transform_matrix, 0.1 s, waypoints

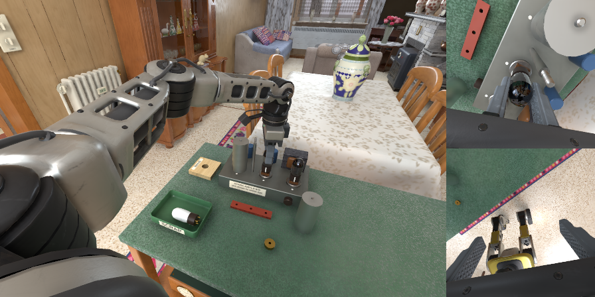R 368 -162 1257, 0 0 -100, 0 -100 0, 110. L 568 338 906, 0 0 -100, 77 64 0, 30. Base. Head 45 35. Camera 100 62 1301, 58 58 -57, 71 -70 0
right matrix: 1.000 0.000 0.002 0.368 0.000 -1.000 0.001 -0.162 0.002 -0.001 -1.000 1.257; gripper: 0.110
left matrix: -0.641 0.768 -0.002 0.568 0.768 0.641 0.000 0.338 0.001 -0.001 -1.000 0.906; gripper: 0.030
base: 0.000 0.000 0.000
head: 0.793 0.612

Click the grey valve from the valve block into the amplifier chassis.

right matrix: 1.000 0.000 0.000 0.369 0.000 -1.000 0.000 -0.162 0.000 0.000 -1.000 1.257
left matrix: -0.628 0.778 -0.002 0.568 0.778 0.628 -0.004 0.338 -0.001 -0.004 -1.000 0.891; gripper: 0.020
head: 0.785 0.608
